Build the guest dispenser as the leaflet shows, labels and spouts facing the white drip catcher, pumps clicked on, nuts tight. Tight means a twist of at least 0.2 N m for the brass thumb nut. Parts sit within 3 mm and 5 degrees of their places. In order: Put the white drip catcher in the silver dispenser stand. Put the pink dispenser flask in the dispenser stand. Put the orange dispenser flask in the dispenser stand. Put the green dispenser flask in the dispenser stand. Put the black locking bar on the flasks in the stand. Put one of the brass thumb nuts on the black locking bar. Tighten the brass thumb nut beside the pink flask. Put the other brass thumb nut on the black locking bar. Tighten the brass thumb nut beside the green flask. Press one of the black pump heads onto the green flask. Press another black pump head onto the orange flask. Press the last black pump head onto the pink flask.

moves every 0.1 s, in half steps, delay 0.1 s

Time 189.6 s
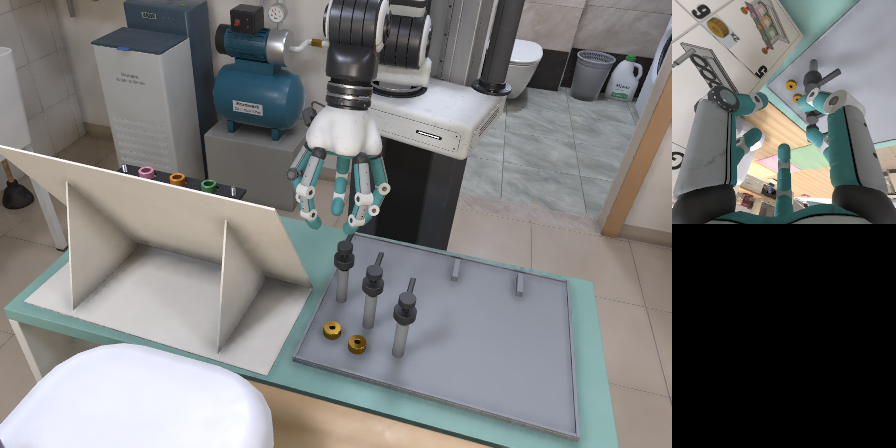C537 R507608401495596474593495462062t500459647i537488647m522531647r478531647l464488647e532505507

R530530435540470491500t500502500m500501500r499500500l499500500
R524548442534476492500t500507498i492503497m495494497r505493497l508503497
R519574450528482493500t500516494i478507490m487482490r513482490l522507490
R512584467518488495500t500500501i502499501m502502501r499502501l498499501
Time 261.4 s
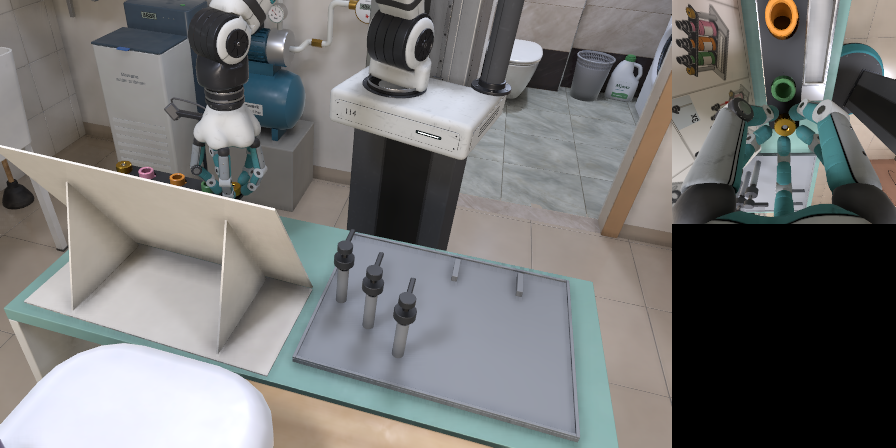C537 R463625446500600500594500533032t500476646i523493647m514520646r486520647l477493647e517506511

R499500503500498500500
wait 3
R501500502t500502500i497501500m498498500r502497500l504501500
R501502502t500504500i495502500m497497500r503496500l505501500
R501504502m497497500r503496500l505501500
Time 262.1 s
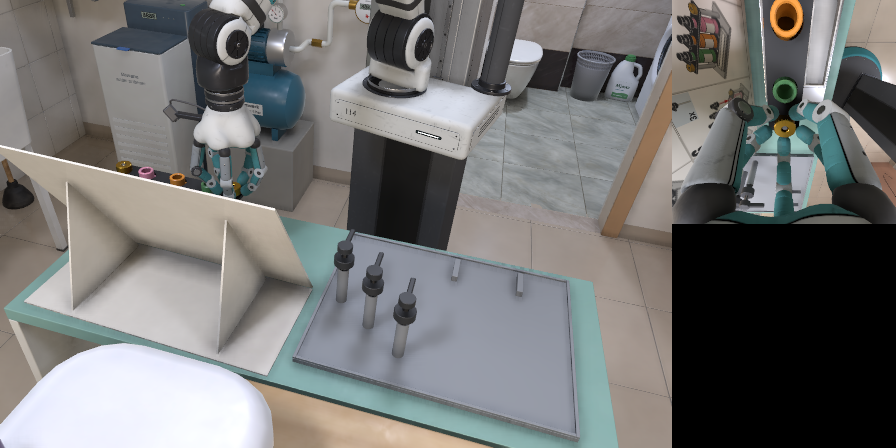C537 R463625446500600500594500535032t500476646i522493647m514519646r486519647l478493647e517506511

R501502502500502500500t500504500i496501500m498496500r503497500
R501500502500516500500t500501499i497501498m499498498r502497498l503501498
R501500502500534500500t500503498i492503496m496494496r505493496l508503496
R499500503500560500500t500507496i487505492m492490493r508489492l513504493
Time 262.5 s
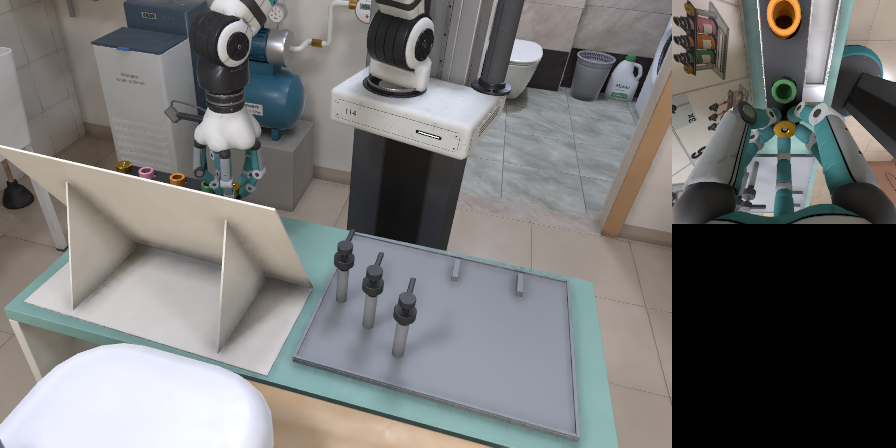C537 R463626446500600500595500531024t500480646i519493647m513517647r488516647l482494647e517506511

R499498503500582500500t500508496i485506492m491489493r508488492l513504492
R499498503500596500500t500506497i487505493m492491494r507490494l511503494
R499498503500602500500t500507496i486506492m491490493r508489493l512504493
R501498502500606500500
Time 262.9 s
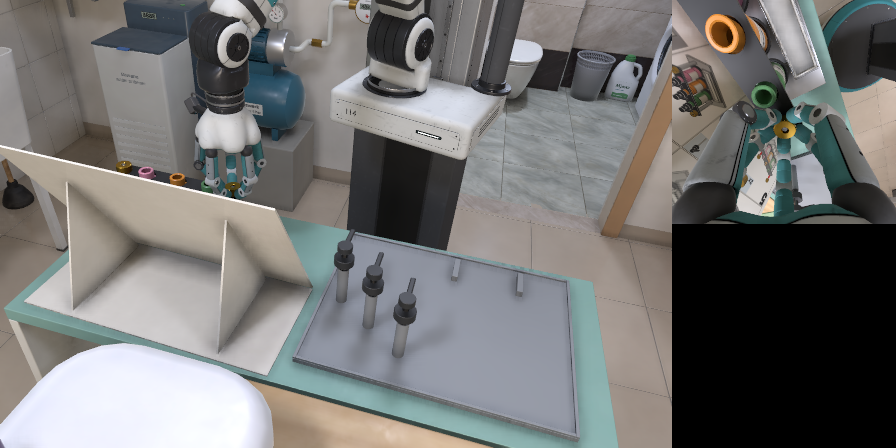C537 R463626446500600500597500476022t500481645i518493646m512515645r489515646l483494646e517506511

R501498502500606500500l512503493
R501498502500606500500
R501498502500606500500
R501498502500606500500
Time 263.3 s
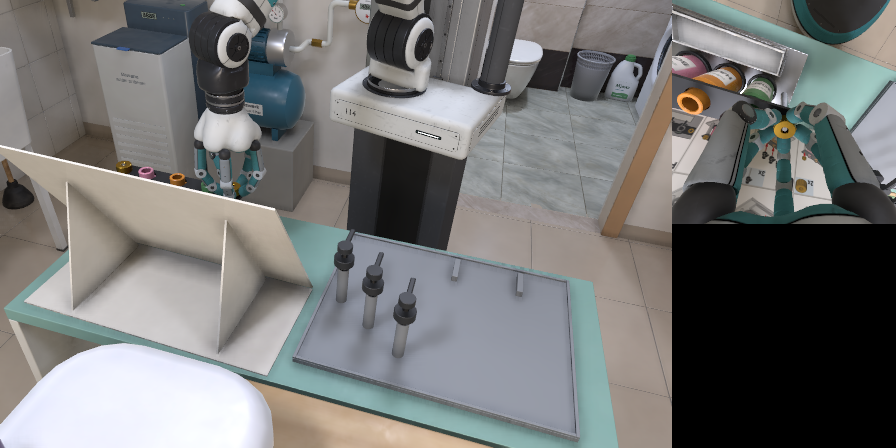C537 R463626446500600500544500410022t500481645i518493646m512515645r489515646l484494646e517506511

R501498502500606500500
R501498502500606500500
R501498502500606500500m491491494r508491493l513504493
R503496501500606500500
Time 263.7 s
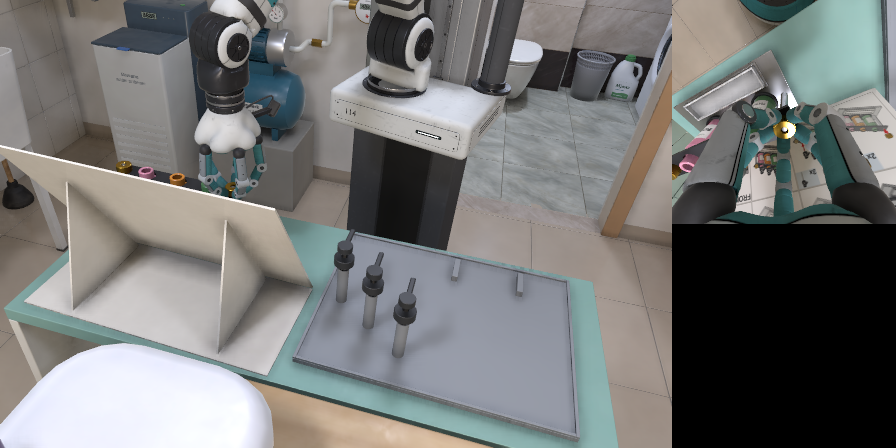C537 R463626446500600500478500402022t500481645i518494646m512515645r489514646l483494646e517506511

R503496501498606501500
R502498499498606501500
R500496500500606500500
R500496500500606500500
